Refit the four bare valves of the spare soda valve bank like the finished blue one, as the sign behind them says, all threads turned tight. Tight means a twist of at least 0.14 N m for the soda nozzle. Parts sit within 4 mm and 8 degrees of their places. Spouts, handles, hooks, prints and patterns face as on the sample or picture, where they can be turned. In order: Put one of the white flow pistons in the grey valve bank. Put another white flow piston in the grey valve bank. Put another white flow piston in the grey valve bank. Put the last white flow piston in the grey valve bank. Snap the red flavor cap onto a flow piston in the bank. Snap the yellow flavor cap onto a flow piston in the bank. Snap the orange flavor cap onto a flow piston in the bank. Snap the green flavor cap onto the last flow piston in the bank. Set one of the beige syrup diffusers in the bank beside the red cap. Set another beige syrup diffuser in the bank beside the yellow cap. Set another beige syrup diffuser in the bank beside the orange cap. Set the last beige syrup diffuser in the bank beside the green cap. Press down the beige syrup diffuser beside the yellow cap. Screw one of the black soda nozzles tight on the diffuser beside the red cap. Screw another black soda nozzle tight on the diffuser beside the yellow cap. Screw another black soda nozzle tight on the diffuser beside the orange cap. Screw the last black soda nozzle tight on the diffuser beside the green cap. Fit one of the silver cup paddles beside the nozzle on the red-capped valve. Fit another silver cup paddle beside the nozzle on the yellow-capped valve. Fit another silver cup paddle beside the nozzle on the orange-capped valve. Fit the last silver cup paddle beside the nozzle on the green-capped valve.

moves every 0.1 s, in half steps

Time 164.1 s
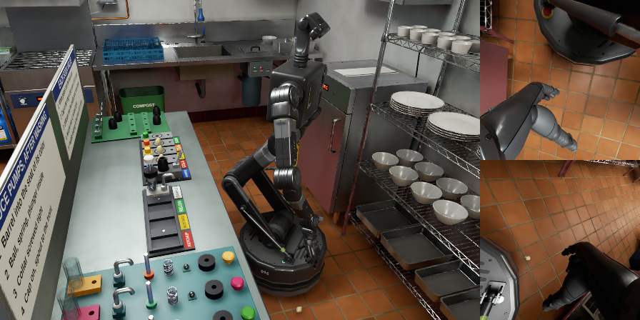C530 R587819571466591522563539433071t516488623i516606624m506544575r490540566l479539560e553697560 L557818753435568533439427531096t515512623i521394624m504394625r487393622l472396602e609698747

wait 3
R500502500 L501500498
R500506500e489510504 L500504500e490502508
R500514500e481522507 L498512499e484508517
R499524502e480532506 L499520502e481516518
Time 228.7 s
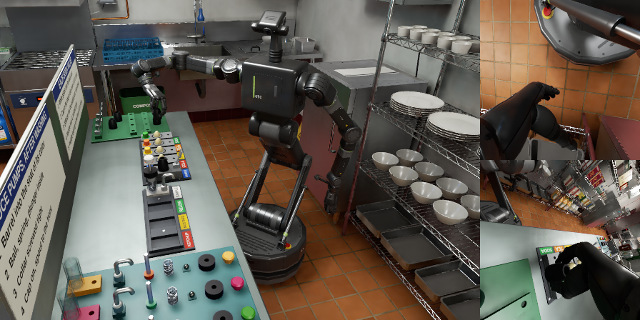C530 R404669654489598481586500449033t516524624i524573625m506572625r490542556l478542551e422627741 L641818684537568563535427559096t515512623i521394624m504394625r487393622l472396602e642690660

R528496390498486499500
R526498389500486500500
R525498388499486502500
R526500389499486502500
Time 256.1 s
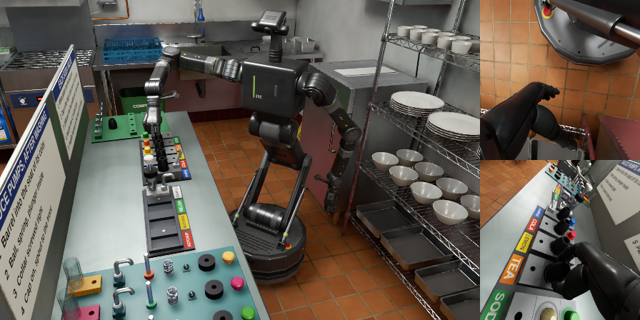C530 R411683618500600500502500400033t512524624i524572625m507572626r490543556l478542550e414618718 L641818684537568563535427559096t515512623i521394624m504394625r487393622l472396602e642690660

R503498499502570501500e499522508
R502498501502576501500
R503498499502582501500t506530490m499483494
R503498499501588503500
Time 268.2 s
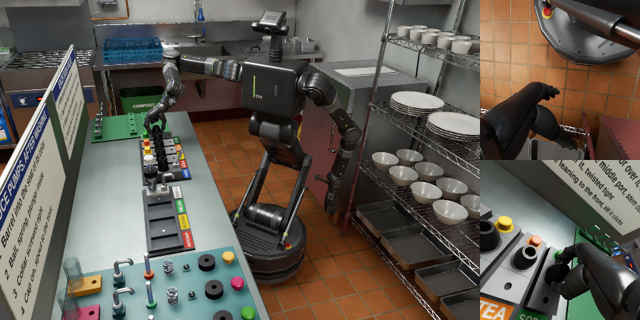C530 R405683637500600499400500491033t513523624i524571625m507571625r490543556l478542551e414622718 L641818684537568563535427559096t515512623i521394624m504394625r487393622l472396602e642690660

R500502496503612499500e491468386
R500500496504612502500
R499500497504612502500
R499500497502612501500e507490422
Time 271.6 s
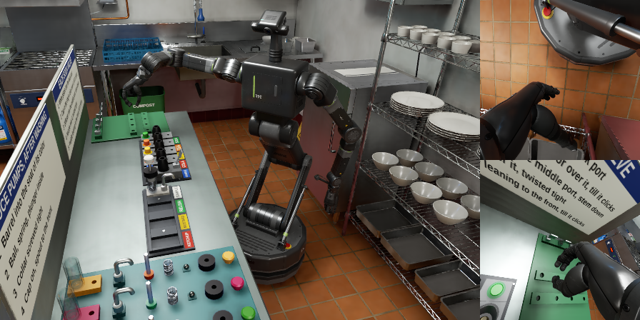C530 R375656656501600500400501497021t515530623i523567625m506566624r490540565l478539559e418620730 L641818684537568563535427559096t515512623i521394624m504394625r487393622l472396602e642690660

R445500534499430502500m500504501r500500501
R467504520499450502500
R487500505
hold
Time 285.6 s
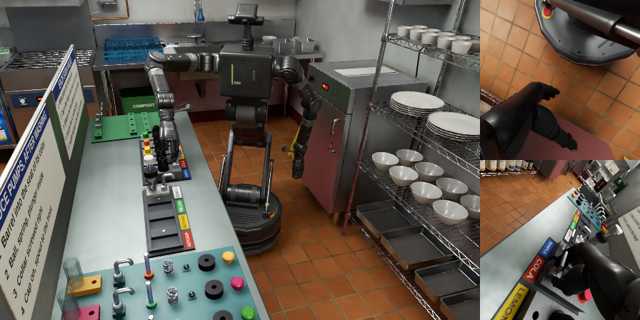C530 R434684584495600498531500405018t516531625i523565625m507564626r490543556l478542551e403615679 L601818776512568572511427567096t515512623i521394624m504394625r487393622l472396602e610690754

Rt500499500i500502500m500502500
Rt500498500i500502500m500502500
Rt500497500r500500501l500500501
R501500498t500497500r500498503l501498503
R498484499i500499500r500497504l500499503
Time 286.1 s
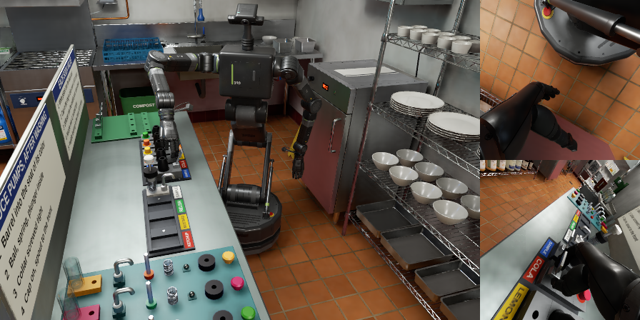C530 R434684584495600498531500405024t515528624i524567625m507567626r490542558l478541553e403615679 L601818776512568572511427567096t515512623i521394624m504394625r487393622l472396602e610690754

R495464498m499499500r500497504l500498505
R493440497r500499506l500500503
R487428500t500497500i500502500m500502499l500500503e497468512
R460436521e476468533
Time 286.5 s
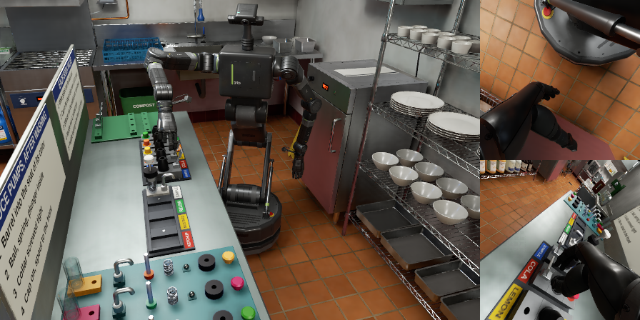C530 R432673584495600498531500405025t515527624i524567625m506567625r490540564l478540557e402610680 L601818776512568572511427567096t515512623i521394624m504394625r487393622l472396602e610690754

R431458545i500502500r500500502
R411476560m500501500r500500501l501500501
R407486565
R407490565e447506577
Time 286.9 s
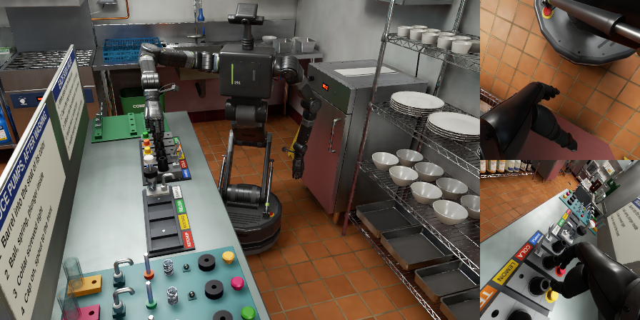C530 R415666596494600498531500405029t515525624i524568625m507569625r490540566l479540559e391609694 L601818776512568572511427567096t515512623i521394624m504394625r487393622l472396602e610691754

R409494564l500499501
R409494564
R408496566
R409496564
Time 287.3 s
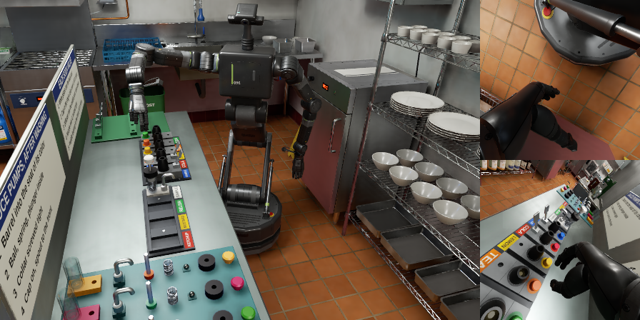C530 R399665608494600498531499405029t515525624i524569625m507569625r490540566l479539559e382613710 L601818776512568572511427567096t515512623i521394624m504394625r487393622l472396602e610690754

R409498564e475518570
R409498564e480516563
R408498566
R411498565
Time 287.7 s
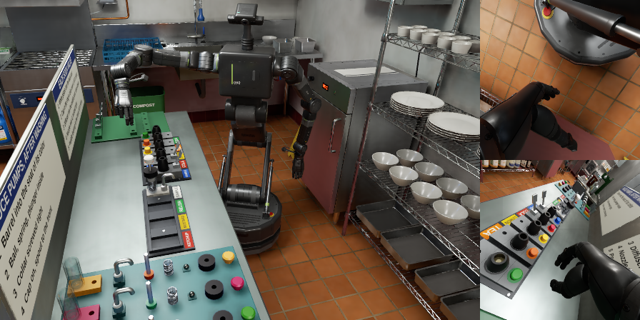C530 R377664625494600498531500405029t515525624i524569625m507569625r490540566l478539559e377617724 L600818776512568572511427567096t515512623i521394624m504394625r487393622l472396602e610691754

R409498564
R409500564
R412502563
R411502565
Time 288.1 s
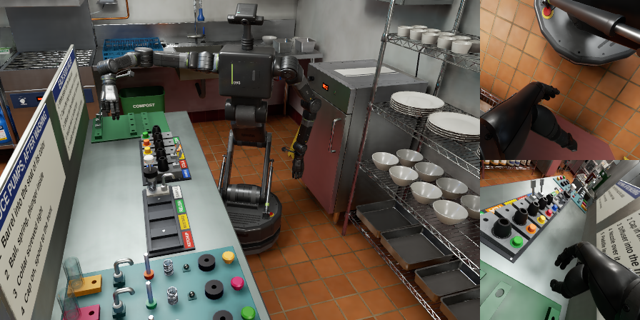C530 R357664639494600498531500405029t515525624i524569625m507569625r490540566l478539559e375622734 L600818777512568572511427567096t515512623i521394624m504394625r487393622l472396602e610690754

R411502565499500502500
R411502565
R411504565
R418506559
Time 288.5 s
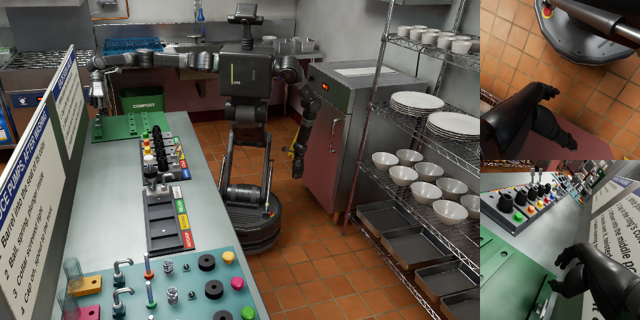C530 R338665653494600497531499405029t515525624i524569625m507569625r490540566l478539559e375624738 L600818777512568572511427567096t515512623i521394624m504394625r487393622l472396602e610690754

R426510552
R448514538e501494487
R469518521e501496492
R485512509e502498496
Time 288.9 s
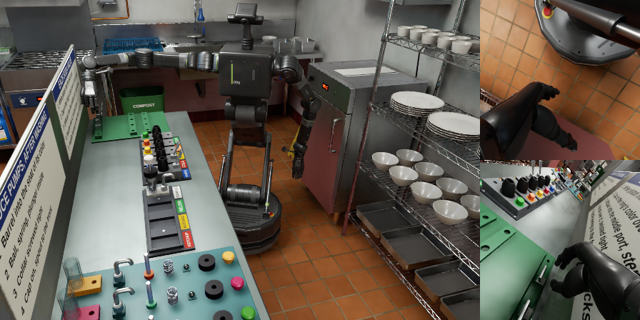C530 R326668662494600497531499405029t515525624i524569625m507569625r490540566l478539559e375623736 L601818776512568572511427567096t515512623i521394624m504394625r487393622l472396602e610690754

hold
hold
hold
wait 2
R503498497
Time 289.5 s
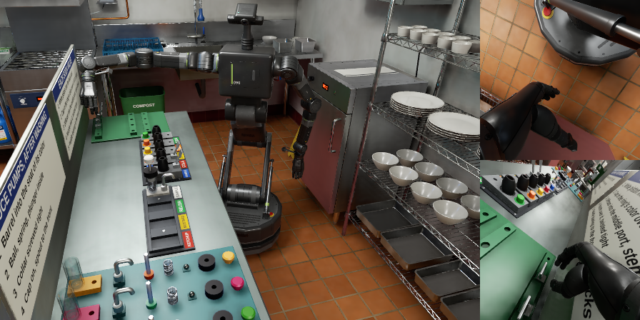C530 R325669663494600498531500405029t515525624i524569625m507569625r490540566l478539559e375624735 L600818776512568572511427567096t515512623i521394624m504394625r487393622l472396602e610690754

R506498496
hold
hold
hold
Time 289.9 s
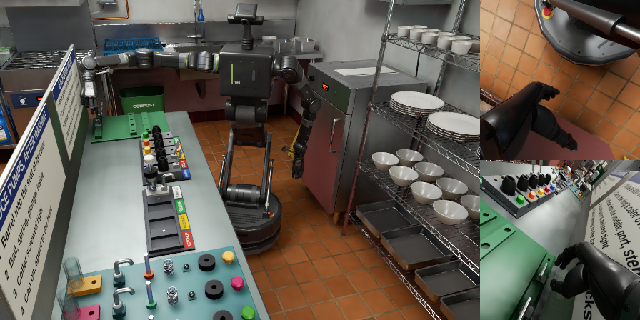C530 R326669662494600498531500405029t515525624i524569625m507569625r490540566l478539559e375624736 L600818776512568572511427567096t515512623i521394624m504394625r487393622l472396602e610690754

R501528498
R502558501
R502572501
R502568501
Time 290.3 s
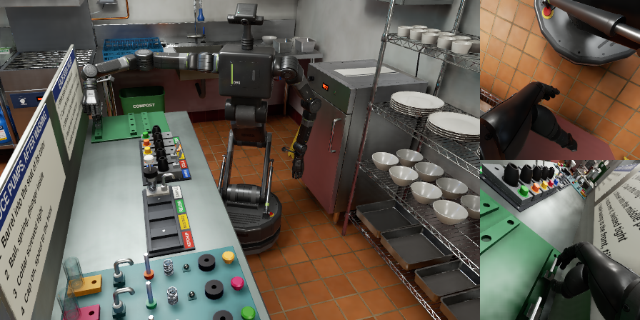C530 R326681663494600498531500405029t515525624i524569625m507569625r490540566l478539559e375626736 L600818776512568572511427567096t515512623i521394624m504394625r487393622l472396602e610690754

R503554499
R503540499
R502520496
hold
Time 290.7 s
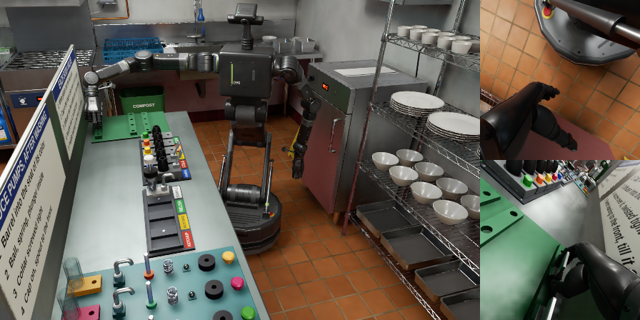C530 R326688663494600498531500405029t515525624i524569625m507569625r490540566l478539559e375628735 L600818777512568572511427567096t515512623i521394624m504394625r487393622l472396602e610690754

hold
Rt500503500i500498500m500498500
R503498499t500505500i500495500m500496500
Rt500505500m500496500
Rt500505500i500495500m500496500
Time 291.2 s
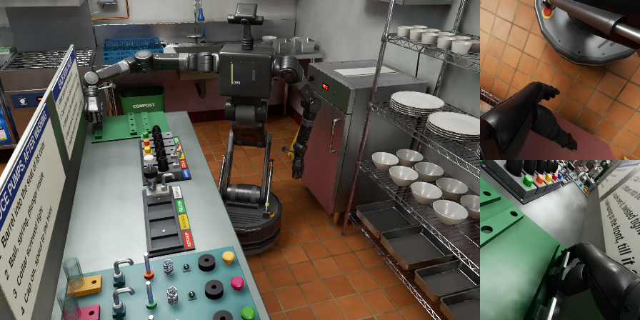C530 R326688663494600498531500405020t515529624i524564625m507565625r490540566l478539559e375628736 L600818776512568572511427567096t515512623i521394624m504394625r487393622l472396602e610690754

Rt500504500i500495500m500496500
Rt499500500i500495500m500496500
Rt500502499i500499499m499500500
Rt501513496i499495498m499496498r500501499l500500499
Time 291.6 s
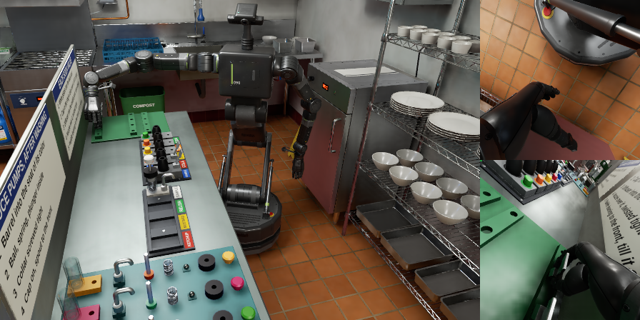C530 R326688663494600498531500405018t515530625i524562625m506563625r490540566l478539559e375628736 L600818776512568572511427567096t515512623i521394624m504394625r487393622l472396602e610690754

Rt503524492i498491497m499492496r500500497l501500497
Rt503529488i498487495m500488494
R502496496t503527489i498486495r500500497l501501497
R502482496i498485495m499488495r500500497
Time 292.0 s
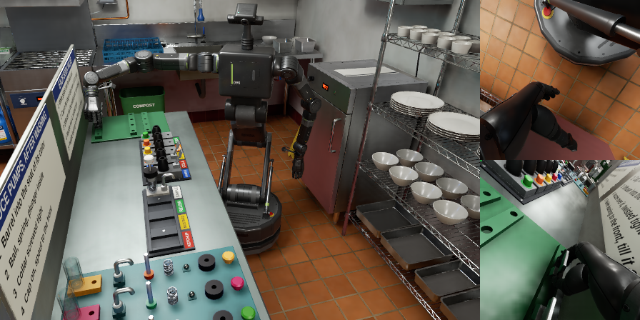C530 R326688663494600498531500405014t515533624i524562625m507562625r490540562l479540556e375628736 L600818776512568572511427567096t515512623i521394624m504394625r487393622l472396602e610690754

R504466495r500500497l500500498
R513448491r500500497l500500498
R527438484
R552438469r500501497l500501498
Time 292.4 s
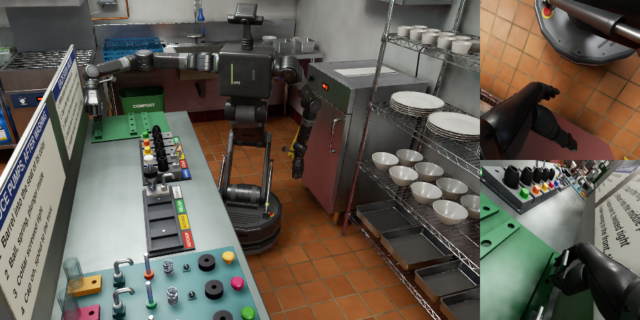C530 R330677661494600497531500405014t515533624i524562626m505562625r490540559l479540554e375626738 L600818777512568572511427567096t515512623i521394624m504394625r487393622l472396602e610690754

R575444455502502501500
R588454446
R594462444r499501499l500501499
R596470443
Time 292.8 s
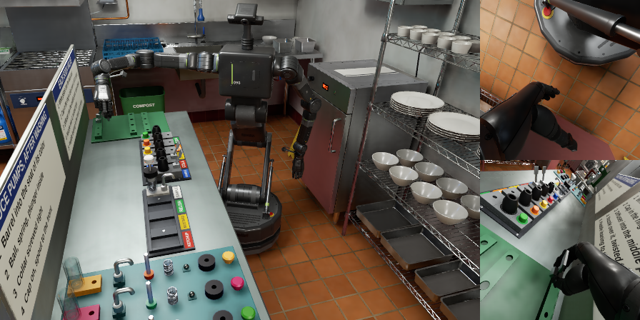C530 R348668650493600498530500405014t515533624i524562626m505562625r490541557l478541552e375626741 L600818776512568572511427567096t515512623i521394624m504394625r487393622l472396602e610691754

R599474442
R597478441i497485494r500501499l500500499e501482483 Le499500502
R597480441501502498500
R597480441
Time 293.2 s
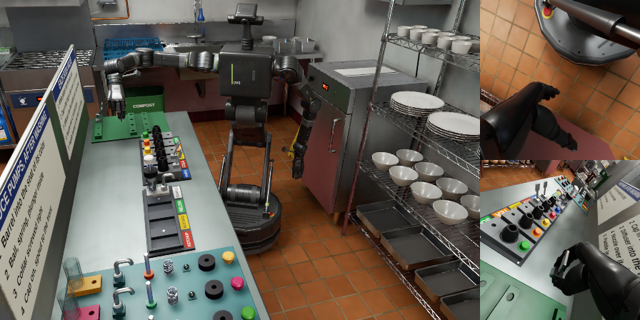C530 R368664638493600498529500404014t515533624i523562625m505562625r490542556l478542551e375623737 L600818776512568572511427567096t515512623i521394624m504394625r487393622l472396602e610690754

R602486441
R600486440
R600488440e510470450
R600490440500502500500e513464447
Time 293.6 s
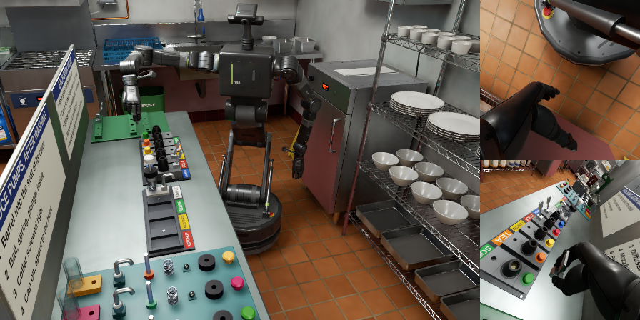C530 R389662626494600498529500404014t515533624i523562625m505562625r490542556l478542551e377618727 L600818776512568572511427567096t515512623i521394624m504394625r487393622l472396602e610690754

R599490442
R600492440
R600494440
R600496440
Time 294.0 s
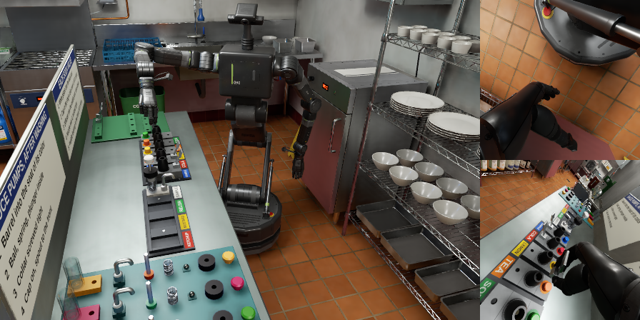C530 R410660614494600499528500404014t515533624i523562625m505562625r490542556l478542551e381611713 L601818776512568572511427567096t515512623i521394624m504394625r487393622l472396602e610690754

R597500441499502502500e538472427
R591514445e541476429
R579530452e540484437
R546558471
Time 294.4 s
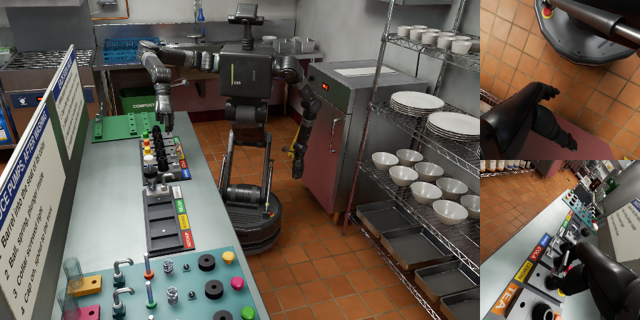C530 R427663604493600499528501404014t515533624i523562625m505562625r490542556l478542551e389607698 L600818776512568572511427567096t515512623i521394624m504394625r487393622l472396602e610691754

R517576488
R498576499t502526490r500501500
R496556500
R498530499
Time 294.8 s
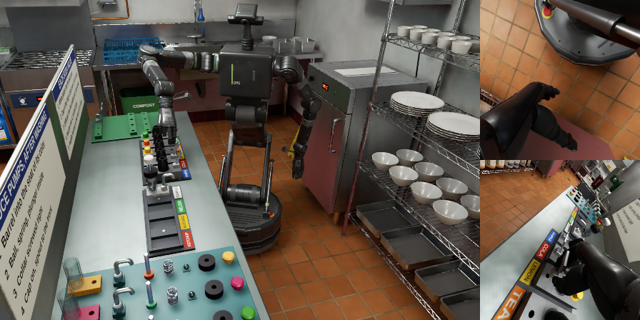C530 R429678603493600498528500404014t514533624i523562625m505562625r490543556l478541551e390612694 L601818776512568572511427567096t515512623i521394624m504394625r487393622l472396602e610690754

hold
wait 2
R499500497
hold
R499502497
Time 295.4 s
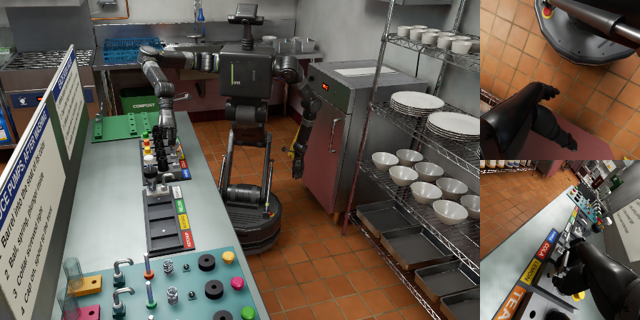C530 R429679603493600498528500404014t514533624i523561625m505562625r490543556l478541551e390612694 L601818777512568572511427567096t515512623i521394624m504394625r487393622l472396602e610690754

R499502497
hold
hold
R498506499498502495500
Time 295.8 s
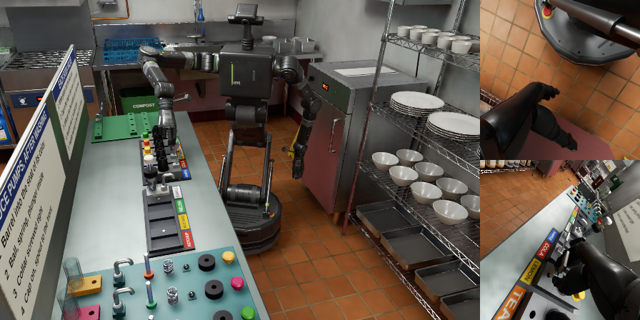C530 R429679603493600498528500404014t514533624i523561625m505562625r490543556l478541551e390613694 L601818776512568572511427567096t515512623i521394624m504394625r487393622l472396602e610691754

R498512499497504492500
R498516499496502494500
R501516498
R501522498500500500500e502504495
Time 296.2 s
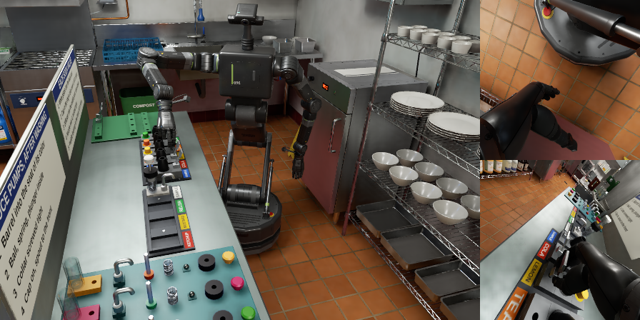C530 R429681603497600495526496404014t514533624i523561625m505562625r490543556l478541551e389615696 L601818777512568572511427567096t515512623i521394624m504394625r487393622l472396602e610690754

R501532498e503506493
R498532499e502504496
Rt504527489i499487495
hold
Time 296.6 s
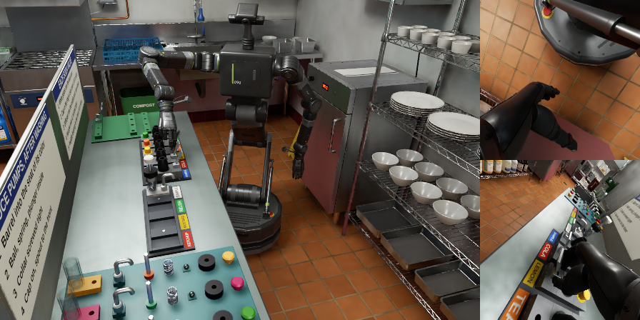C530 R430682603497600495526496404014t514532624i523561625m505561624r490543556l478541551e389614695 L601819777512568572511427567096t515512623i521394624m504394625r487393622l472396602e610690754

hold
R492514499
R492500499
R494492499
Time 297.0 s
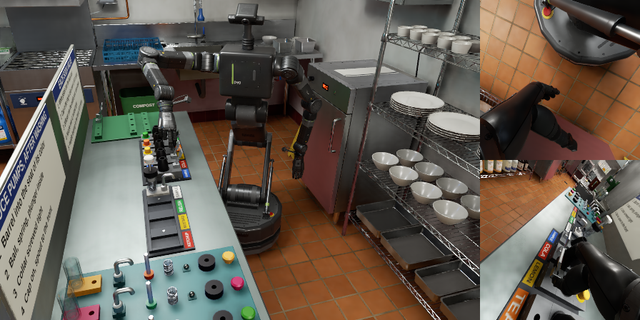C530 R429682603497600495527496404014t515532624i524561625m505562624r490543556l478541551e389614695 L601818776512568572511427567096t515512623i521394624m504394625r487393622l472396602e610691754

R496486500
R500484500
hold
hold
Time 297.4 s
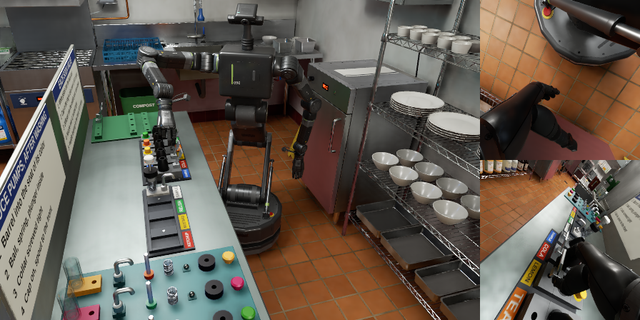C530 R429679603497600496526497404014t515532624i524561625m505562625r490543556l478541551e389613696 L601818776512568572511427567096t515512623i521394624m504394625r487393622l472396602e610690754

hold
R498508495502502490500
R496514494504502482500
R495516496505502485500
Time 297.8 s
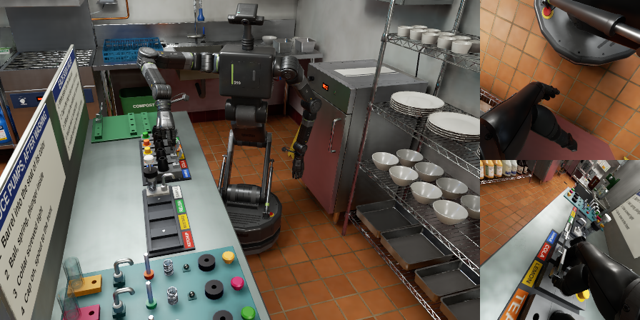C530 R429681603503600497525497403014t515532624i524561625m505562625r490543556l478541551e388615696 L601818776512568572511427567096t515512623i521394624m504394625r487393622l472396602e610690754

R497514497
R500514500
R500514500
R499510497m500487494
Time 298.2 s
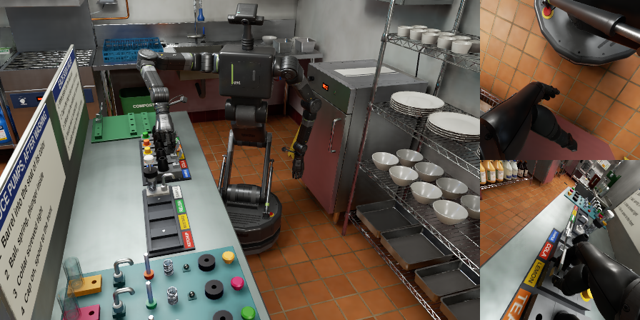C530 R429683603506600498525497403014t515532624i524561625m505562625r490543556l478541551e388617696 L601818776512568572511427567096t515512623i521394624m504394625r487393622l472396602e610690754

hold
hold
hold
R501504498
R501508498t502521493i498490497m500490496
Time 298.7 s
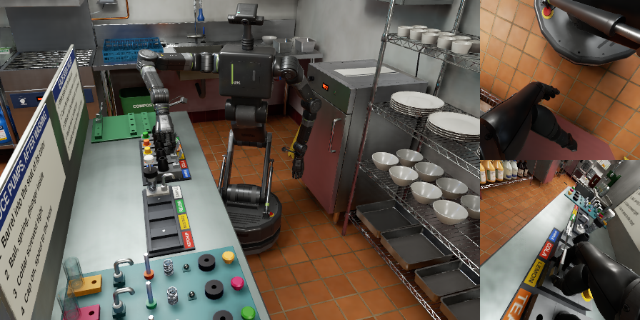C530 R429685603506600498525497403014t515532624i524561625m506562625r490543556l478541551e388617695 L601818776512568572511427567096t515512623i521394624m504394625r487393622l472396602e610690754

Rt501507498i499497499m500497499
Rt500499500i500501500m500501500
Rt500499500i500501500m500501500
Rt500499500i500502500m500502500
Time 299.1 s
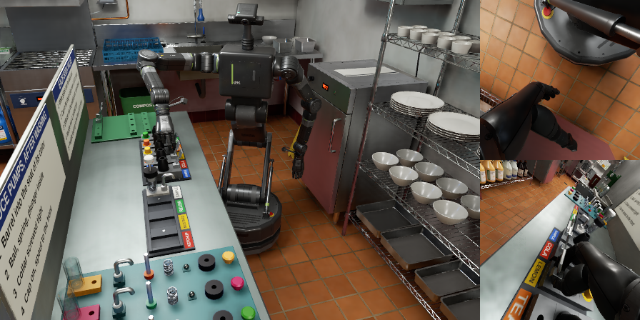C530 R429685603506600498525497403018t515530624i524563625m506563625r490543556l478541551e388618695 L601818776512568572511427567096t515512623i521394624m504394625r487393622l472396602e610690754

Rt500498500i500502500m500502500
Rt500498500i500503500m500503500
Ri500502500m500501500
R501498498499500502500t500498500m500501500r500498503l500499504
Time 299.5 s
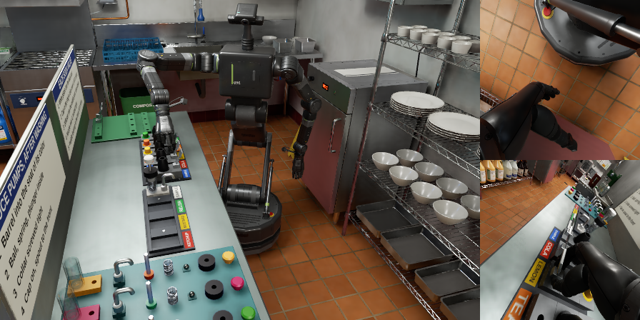C530 R429686603506600499525497403023t515528624i524566625m506566625r490543556l478541551e388618695 L601818776512568572511427567096t515512623i521394624m504394625r487393622l472396602e610690754

R503496499500498515500r500498506l500499503
R503494497500494524500t500499500i500501500r500500505l501498506e516472485
R506494496500494520500r500500503l501500503
Rr500500502l500500503
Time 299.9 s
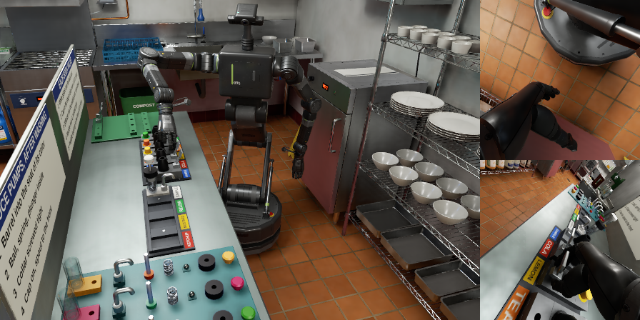C530 R429685603494600498528500404024t515527624i524567625m506566625r490542562l478540556e390614693 L601818776512568572511427567096t515512623i521394624m504394625r487393622l472396602e610691754

Rr500500502l500500502
Rt500502500i500498500m500498500r500499504l501499503
Rt500504500i500496500m500496500l501499502
R499500497t500504500i500496500
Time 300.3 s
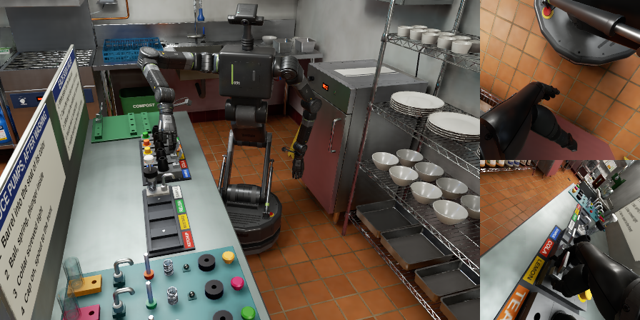C530 R429685603493600498528500404021t515529624i524565625m506564625r490540566l479539559e390614693 L601818776512568572511427567096t515512623i521394624m504394625r487393622l472396602e610690754

Rt500504500i500495500m500496500
Rt500499500i500495500m500496500
Rt500505498i499498499m500498499
Rt502516495i499494498m499495497r500500497l500501498
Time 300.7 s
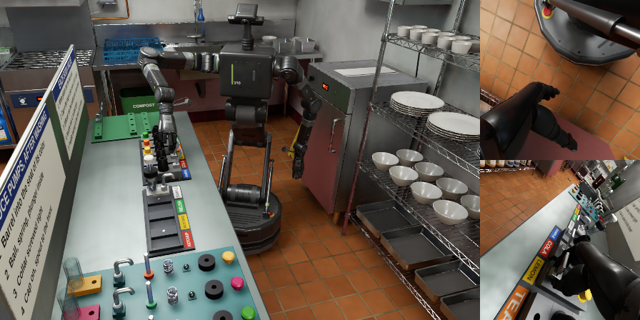C530 R429685603493600498528500404017t515529624i524562626m506562625r490540566l479539560e390614693 L601818776512568572511427567096t515512623i521394624m504394625r487393622l472396602e610690754

Rt503526491i498490496m499490495l501500497
Rt503527490i498487496m499488495r500500497l501500497
Ri498486495r500500497l501500497
Rr500500497
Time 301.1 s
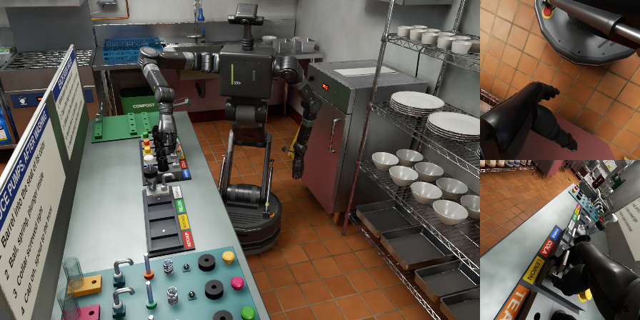C530 R429685603493600498528500404014t515532624i524562625m506562625r490540562l479539556e390614693 L601818776512568572511427567096t515512623i521394624m504394625r487393622l472396602e610691754

Rr500500497l500500498
Rr500500497l500500498
R501502498t503528488i497485494m500487494l500500498
R498512499t503529487m500486493r500501498l500501498
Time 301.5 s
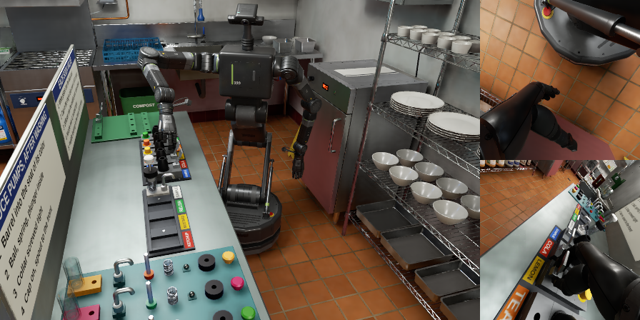C530 R429685603493600498528500404014t515532624i524562625m506561625r491540559l479539553e390614693 L601818776512568572511427567096t515512623i521394624m504394625r487393622l472396602e610690754

R497522501i497484494
R496528500t503530487i498485494m499486494r499501498l500501499
R495536502
R495540502
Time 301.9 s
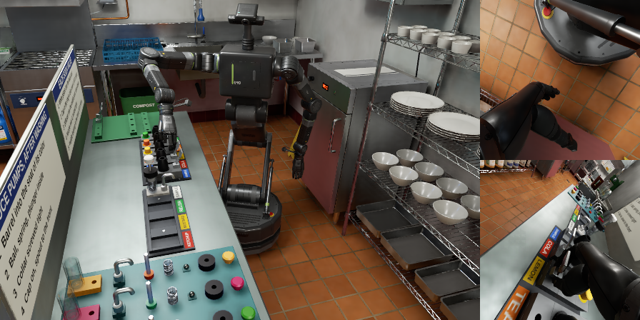C530 R429685603494600496528498404014t515532624i524561625m506561624r490541557l479541552e390615693 L601818777512568572511427567096t515512623i521394624m504394625r487393622l472396602e610690754

R493542501t504530487r500502499l500501499
hold
hold
hold
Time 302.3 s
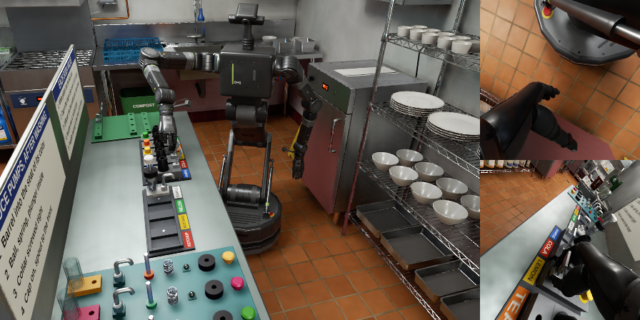C530 R429686602494600496528498404014t515531623i524560624m506560623r490543556l478542551e390615693 L601819777512568572511427567096t515512623i521394624m504394625r487393622l472396602e610691754

R495522502
R497504501t504530488i498488496m499488495
R498498499
R498492499
